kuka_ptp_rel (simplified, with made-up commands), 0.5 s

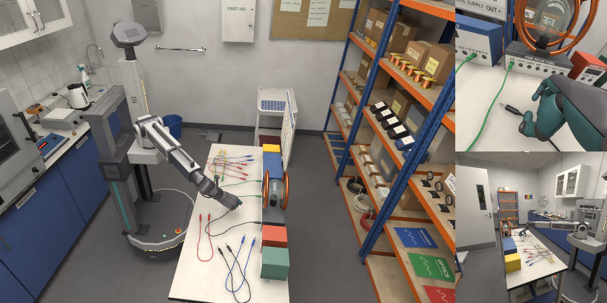R joints 48 86 185 40 -66 -32, 626 -443 40, 13 38 -91, 95 -32 0, 9, tips 18 28 104, 18 68 105, 6 36 87, -9 31 78, -18 32 70. Torso joints 611. Base. Camera 644 -1469 1152, -4 81 -59, 100 6 1

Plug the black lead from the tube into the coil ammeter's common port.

PTP_REL {A1 -1.86, A2 -3.23, A3 -10.0, A4 1.30, A5 2.58, A6 3.46}
GRIP(5.4)
SET_thumb({thumb_x -0.4, thumb_y 4.7, thumb_z -2.5})
SET_index({index_x 1.4, index_y -5.0, index_z -1.1})
SET_middle({middle_x 0.1, middle_y -0.2, middle_z -1.6})
SET_ring({ring_x 0.2, ring_y -0.9, ring_z -1.7})
SET_little({little_x 0.4, little_y 0.4, little_z -1.0})
